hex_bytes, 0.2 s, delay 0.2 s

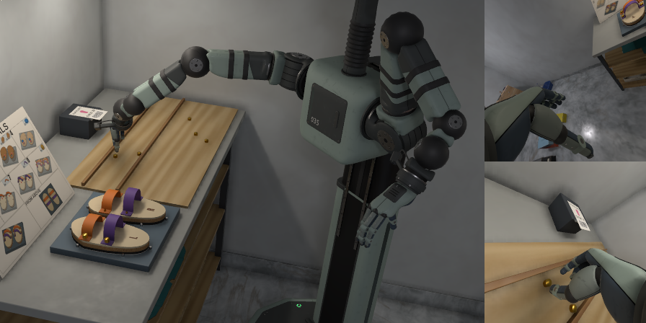R -330 1002 1877, 0 100 0, -32 0 95, 14, tips 12 21 105, 12 58 106, 5 36 62, -9 34 55. L 357 754 1121, 0 100 1, 83 -1 56, 81, tips 13 10 103, 18 -89 104, 3 -90 105, -11 -90 102. Base. Camera 1051, 4 48 88, 100 -9 0

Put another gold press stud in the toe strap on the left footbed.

8017EA874800800800D31800800800800800800800800800800800800800800800800800800000800800800800800800800800800800800800800800800
